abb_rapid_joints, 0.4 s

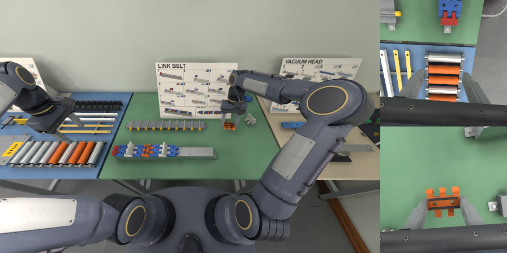R joints 4 33 14 84 -22 85 24, 453 -200 73, -30 2 -95, 9 100 0, 55. L joints -10 -5 -33 93 -21 84 65, 320 438 191, 0 0 -100, -100 4 0, 67. Torso joints 435. Base. Head 0 53. Camera 46 0 590, 60 0 -80, 0 -100 0
T_ROB_R: MoveAbsJ [3.7,33.5,14.4,84.1,-22.3,85.5,24.2], vmax, fine, tool0;
T_ROB_R: g_MoveTo 54.6;
T_ROB_L: MoveAbsJ [-9.9,-4.9,-32.8,93.0,-21.3,83.5,65.5], vmax, fine, tool0;
T_ROB_L: g_MoveTo 66.6;
Set_torso [434.9];
Set_base [0.0,0.0,0.0];
Set_head [0.0,53.0];

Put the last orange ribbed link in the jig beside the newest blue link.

T_ROB_R: MoveAbsJ [-4.7,24.9,13.0,95.6,-10.0,77.4,58.2], vmax, fine, tool0;
T_ROB_R: g_MoveTo 43.6;
Set_base [0.1,0.0,0.0];
Set_head [0.2,52.9];
